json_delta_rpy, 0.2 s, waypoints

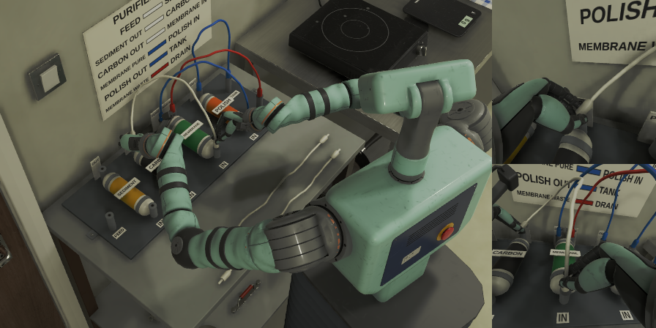R 533 85 105, 11 57 -81, 99 -17 1, 4, tips 16 31 106, 19 47 107, 3 47 106. L 669 268 85, 56 -32 -77, -55 -84 -5, 6, tips 16 -30 104, 19 -52 105, 3 -47 105. Base. Camera -406 698 1411, 50 -37 -78, -58 -81 2

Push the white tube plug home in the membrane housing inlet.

{"right": {"position": {"x": 1.1, "y": 1.2, "z": -8.2}, "rotation": {"roll": -0.6, "pitch": 0.5, "yaw": -0.1}, "grip": 0.00, "thumb": {"thumb_x": -2.1, "thumb_y": 18.1, "thumb_z": -6.4}, "index": {"index_x": -2.1, "index_y": -14.9, "index_z": -5.6}, "middle": {"middle_x": 0.1, "middle_y": -5.2, "middle_z": -2.2}}, "left": {"position": {"x": 1.9, "y": 0.2, "z": -2.0}, "rotation": {"roll": -0.1, "pitch": 0.1, "yaw": 0.0}, "grip": 0.00, "thumb": {"thumb_x": 0.8, "thumb_y": -22.8, "thumb_z": -10.2}, "index": {"index_x": -2.1, "index_y": 15.9, "index_z": -6.1}, "middle": {"middle_x": 0.2, "middle_y": 7.2, "middle_z": -3.4}}, "base": {"forward": 0.0, "left": 0.2, "turn_left": 0.0}}
